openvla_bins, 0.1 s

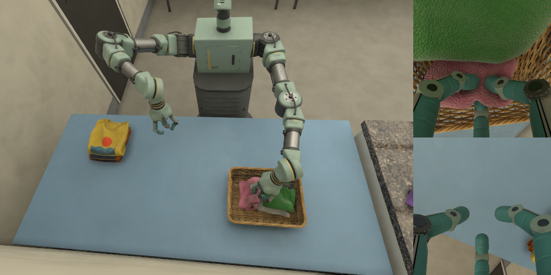R -184 -45 993, 6 56 82, -100 -3 9, 36, tips 0 -26 146, 23 13 146, -23 13 146. L 222 238 948, -29 55 79, 41 81 -41, 9, tips 0 12 143, 12 -6 144, -10 -7 144. Base. Camera 1835, -7 -49 -87

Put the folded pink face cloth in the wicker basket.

128 128 128 128 128 128 65 128 128 128 128 128 128 128 128 128 128 129 130 128 128 128 41 128 128 128 128 128 128 128 128 128 128 128 128
